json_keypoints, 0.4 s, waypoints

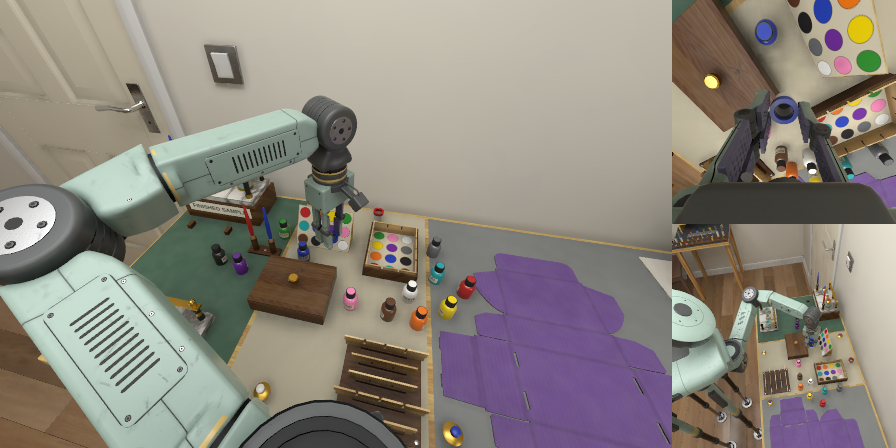R 658 -46 133, 1 -1 -100, 63 -77 1, 30. Base. Camera 238 -10 548, 73 -8 -68, -11 -99 0
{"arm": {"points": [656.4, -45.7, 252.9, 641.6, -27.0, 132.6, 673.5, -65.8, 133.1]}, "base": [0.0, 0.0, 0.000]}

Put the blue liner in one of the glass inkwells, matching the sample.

{"arm": {"points": [625.5, 95.6, 270.5, 612.6, 114.9, 150.5, 638.8, 76.9, 150.5]}, "base": [0.0, 0.1, 0.000]}
